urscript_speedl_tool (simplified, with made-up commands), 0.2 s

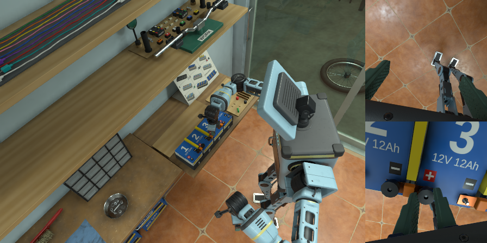R 15 1346 914, 0 100 0, 25 0 97, 22. L 80 1244 341, 0 100 0, -5 0 100, 104. Base. Camera 1474, -11 79 60, 99 14 0

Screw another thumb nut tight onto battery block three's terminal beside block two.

right: speedl(in_tool([0.004, -0.003, 0.000, 0.01, 0.00, 2.02]), a=5)
right: rq_move(254)
left: speedl(in_tool([0.000, 0.000, 0.000, 0.00, 0.00, 0.00]), a=5)
left: rq_move(14)
set_base([0.000, 0.000, 0.00])
